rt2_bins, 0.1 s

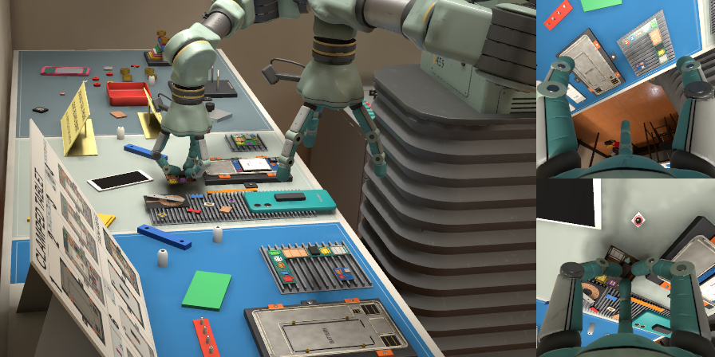R 550 -157 25, 3 0 -100, -100 -1 -3, 16, tips 0 -14 133, 16 8 133, -14 8 131. L 409 263 221, 0 0 -100, 0 -100 0, 142, tips 0 82 147, 71 -41 147, -71 -41 147. Base. Camera 786 1410 696, -23 -89 -39, -97 22 6

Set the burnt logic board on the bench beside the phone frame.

0 127 128 124 128 128 128 253 128 128 128 128 128 128 128 128 128 128 128 128 128 128 128 0 128 128 128 128 128 128 128 128 128 128 128 128
